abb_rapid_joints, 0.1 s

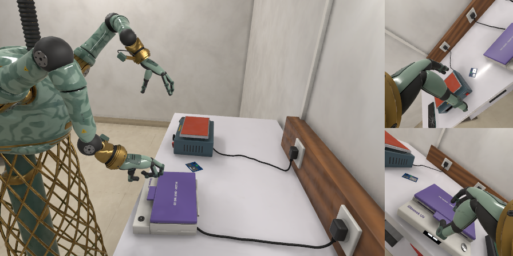R joints 126 14 -3 120 -35 44 16, 432 -155 92, 17 29 -94, 97 14 22, 32, tips 13 9 91, 13 70 92, 5 36 63. L joints 147 34 55 117 95 62 -103, 402 107 277, 0 0 -100, -100 0 0, 81, tips 13 10 103, 18 -89 104, 3 -89 105. Torso joints 773. Camera 591 -751 523, -6 91 -40, 100 8 4
T_ROB_R: MoveAbsJ [126.1,14.3,-2.6,120.4,-35.2,44.3,15.9], vmax, fine, tool0;
T_ROB_R: g_MoveTo 31.9;
T_ROB_R: Set_thumb [13.1,8.6,91.4];
T_ROB_R: Set_index [12.6,69.8,91.7];
T_ROB_R: Set_middle [5.1,36.3,62.7];
T_ROB_L: MoveAbsJ [147.3,34.1,55.3,117.3,95.1,62.4,-103.2], vmax, fine, tool0;
T_ROB_L: g_MoveTo 80.6;
T_ROB_L: Set_thumb [12.7,10.3,103.3];
T_ROB_L: Set_index [17.8,-89.0,104.3];
T_ROB_L: Set_middle [3.4,-89.5,105.3];
Set_torso [772.9];

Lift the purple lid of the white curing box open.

T_ROB_R: MoveAbsJ [120.0,5.2,-2.2,121.8,-18.6,57.2,7.5], vmax, fine, tool0;
T_ROB_R: g_MoveTo 32.0;
T_ROB_R: Set_thumb [13.0,8.4,91.5];
T_ROB_R: Set_index [12.5,69.9,91.7];
T_ROB_R: Set_middle [5.1,36.3,62.9];
T_ROB_L: MoveAbsJ [147.3,34.2,55.3,117.3,95.1,62.4,-103.2], vmax, fine, tool0;
